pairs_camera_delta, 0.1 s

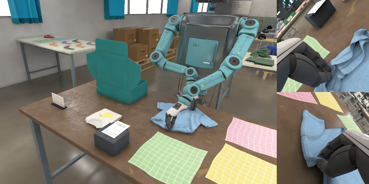R 339 102 1179, -4 92 38, -9 38 -92, 0, tips 15 48 120, 21 57 125, 4 55 124. L 167 183 995, -12 93 34, 74 -14 65, 0, tips 15 -38 124, 21 -52 125, 4 -54 125. Base. Camera 1395, 3 -91 -42

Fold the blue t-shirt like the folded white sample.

R: position x=+7 y=-8 z=+9 rotation rx=+0.1 ry=+0.0 rz=+0.0 thumb thumb_x=+5 thumb_y=+25 thumb_z=-15 index index_x=-1 index_y=-23 index_z=-12 middle middle_x=+1 middle_y=-10 middle_z=-5 | L: position x=-2 y=+1 z=-3 rotation rx=+0.0 ry=-0.1 rz=+0.0 thumb thumb_x=+0 thumb_y=-1 thumb_z=+0 index index_x=+0 index_y=+0 index_z=+0 middle middle_x=+0 middle_y=+1 middle_z=-1 | base forward=+0 left=+0 turn_left=+0.0
